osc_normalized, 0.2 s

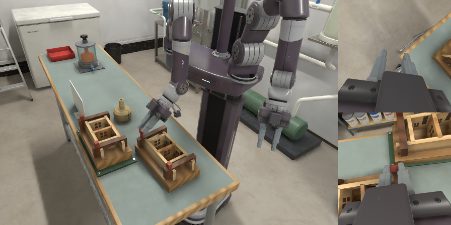R 469 15 140, 73 -16 -67, -21 -98 0, 17. L 295 437 218, 42 20 -89, 43 -91 0, 34. Base. Camera 982 615 782, -60 -55 -58, -69 72 3

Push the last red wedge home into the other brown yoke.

[0.002, -0.004, 0.000, -0.006, 0.004, -0.001, 0.41, 0.000, 0.000, 0.000, 0.000, 0.000, 0.000, 0.28, 0.000, 0.000, 0.000]
